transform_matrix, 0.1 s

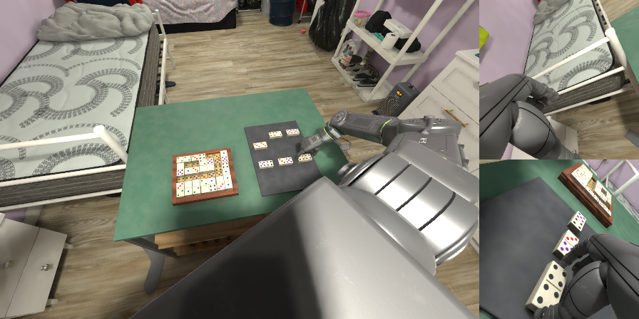R 317 -526 753, 0 0 -100, 42 91 0, 37, tips 13 6 105, 13 74 105, 6 37 54, -8 33 49, -18 34 44. L 434 363 1135, 0 0 -100, -100 0 0, 81, tips 13 10 103, 18 -89 104, 3 -90 105, -11 -90 102, -24 -88 86. Base. Head -35 57. Camera 110 -41 1417, 45 -31 -84, -57 -82 0
right matrix: -0.905 0.424 0.002 0.317 0.424 0.905 -0.003 -0.526 -0.003 -0.002 -1.000 0.753; gripper: 0.037; thumb: 0.013 0.006 0.105; index: 0.013 0.074 0.105; middle: 0.006 0.037 0.054; ring: -0.008 0.033 0.049; little: -0.018 0.034 0.044
left matrix: 0.000 -1.000 -0.003 0.434 -1.000 0.000 0.000 0.363 0.000 0.003 -1.000 1.135; gripper: 0.081; thumb: 0.013 0.010 0.103; index: 0.018 -0.089 0.104; middle: 0.003 -0.090 0.105; ring: -0.011 -0.090 0.102; little: -0.024 -0.088 0.086
base: 0.000 0.000 0.000
head: -0.605 0.993

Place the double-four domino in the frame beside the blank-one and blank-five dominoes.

right matrix: -0.905 0.425 0.002 0.323 0.425 0.905 -0.002 -0.514 -0.003 -0.001 -1.000 0.785; gripper: 0.022; thumb: 0.014 0.019 0.104; index: 0.013 0.061 0.105; middle: 0.006 0.038 0.053; ring: -0.008 0.034 0.048; little: -0.018 0.035 0.043
left matrix: 0.000 -1.000 -0.002 0.434 -1.000 0.000 -0.002 0.363 0.002 0.002 -1.000 1.135
